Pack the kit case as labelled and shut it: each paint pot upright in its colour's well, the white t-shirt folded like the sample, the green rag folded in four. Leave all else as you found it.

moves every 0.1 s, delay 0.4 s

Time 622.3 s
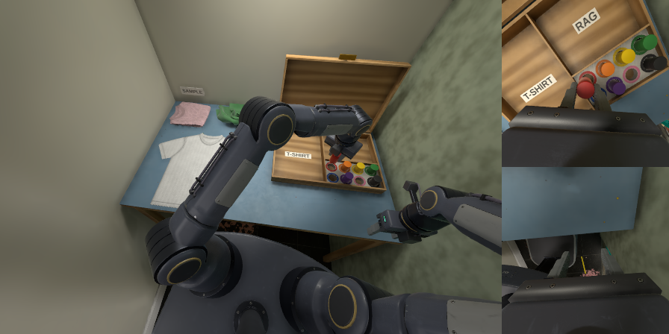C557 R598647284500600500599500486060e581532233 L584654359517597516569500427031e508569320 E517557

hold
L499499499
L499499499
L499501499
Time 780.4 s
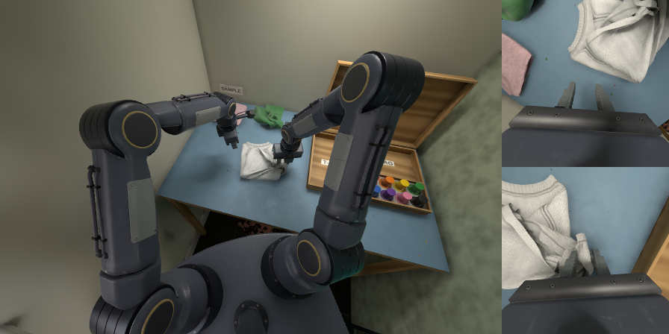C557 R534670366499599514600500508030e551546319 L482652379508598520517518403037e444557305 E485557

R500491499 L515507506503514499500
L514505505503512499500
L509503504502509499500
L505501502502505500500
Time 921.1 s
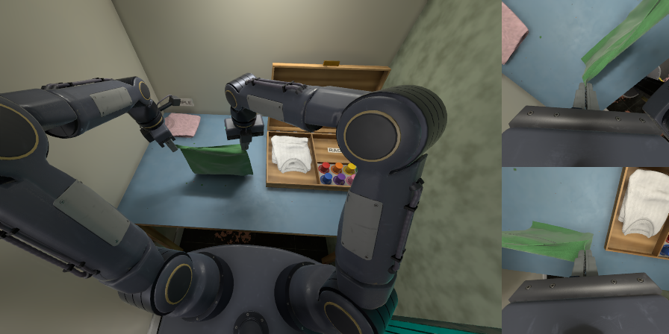C555 R493622358498599512598500517002e541540292 L432623358511599508560500420002e427534280 E505555

R502479519 L503476522
R502484514502501500500 L502483516
R501491507 L501490509
R501494502
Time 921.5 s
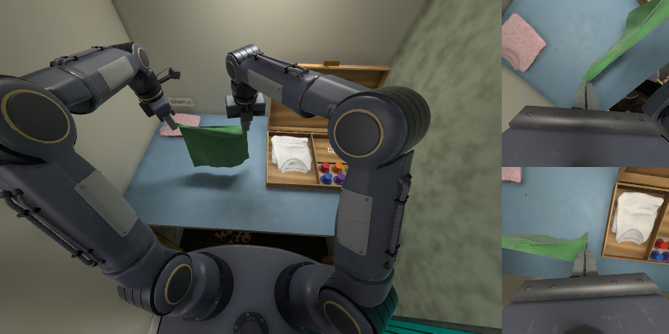C555 R494609370498599516599500513002e539543296 L433609372511599508560499420002e430536290 E505555

L501498500
R501499499
hold
hold
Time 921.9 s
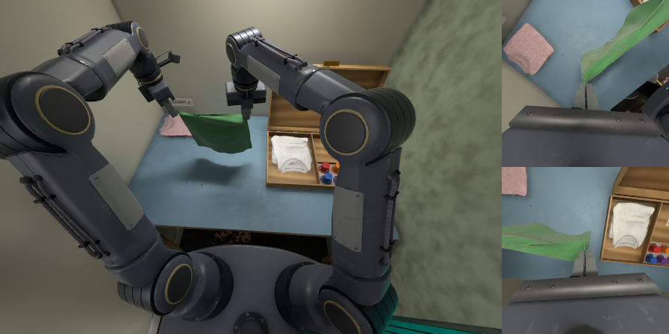C555 R494604374498599517599499513002e538544298 L433604377511599508560500420002e432538294 E505555

hold
hold
hold
hold
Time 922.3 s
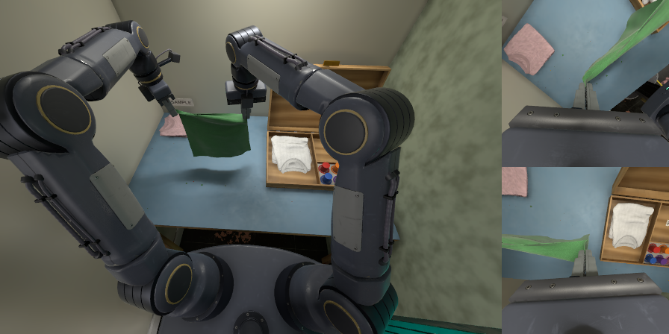C555 R494604374498598517599499513002e538544298 L433604377511599508560500420002e432538294 E505555

hold
hold
hold
hold
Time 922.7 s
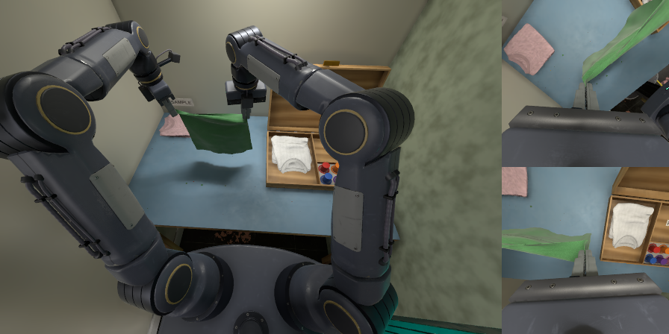C555 R494604374498598517599499513002e538544298 L433604377511599508560500420002e432538294 E505555

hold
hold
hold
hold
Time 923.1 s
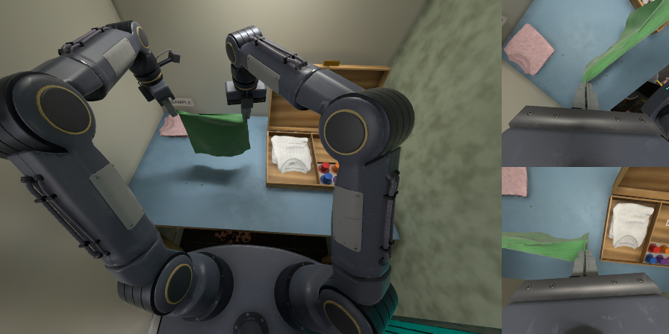C555 R494604374498598517599499513002e538544298 L433604377511599508560500420002e432538294 E505555

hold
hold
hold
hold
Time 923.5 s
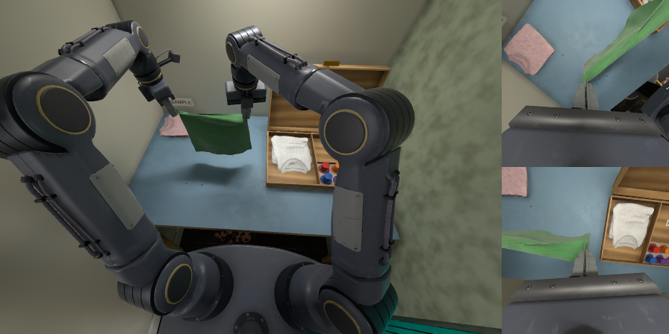C555 R494604374498598517599499513002e538544298 L433604377511599508560500420002e432538294 E505555

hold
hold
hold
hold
